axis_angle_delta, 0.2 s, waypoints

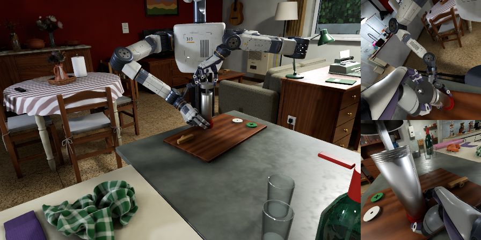R 398 65 35, -19 72 -67, 97 26 0, 57, tips 15 11 124, 24 83 125, 6 82 126, -10 43 56, -22 41 51. L 397 69 242, 1 -3 -100, -1 100 -3, 57, tips 15 -8 125, 24 -80 125, 6 -80 126, -10 -42 56, -22 -42 51. Base. Camera 1546 171 519, -91 -19 -37, -19 98 -4

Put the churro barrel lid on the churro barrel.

right position: 0.0 0.0 0.0; rotation: 0.88 -0.47 0.06 0.1; gripper: 4.2; thumb: 0.4 4.4 -1.3; index: -0.2 -2.3 -0.4; middle: 0.0 -2.2 -0.5; ring: 0.0 0.0 0.0; little: 0.1 0.0 0.1
left position: 0.1 0.1 -0.5; rotation: -0.96 0.29 0.00 1.2; gripper: 4.2; thumb: 0.2 -2.4 -0.3; index: -0.1 1.2 -0.1; middle: 0.0 1.2 -0.3; ring: 0.0 0.0 0.1; little: 0.0 0.0 0.0
base: 0.0 0.0 0.0
